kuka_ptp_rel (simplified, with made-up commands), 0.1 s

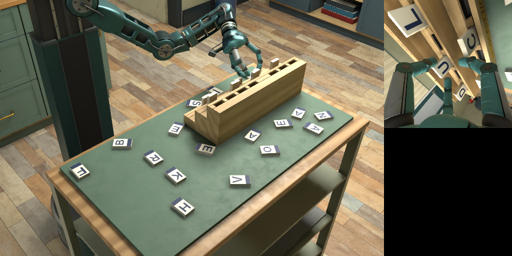R joints -70 44 73 -79 -108 -74, 451 433 977, 71 5 -70, -41 83 -36, 51, tips 0 -34 152, 29 17 152, -29 17 152. Torso joints 610. Base. Camera 1337 -547 1776, -60 49 -63, 63 78 0

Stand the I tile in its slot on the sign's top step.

PTP_REL {A1 -1.04, A2 -0.33, A3 2.30, A4 -1.10, A5 -1.26, A6 -1.84}
GRIP(51.3)
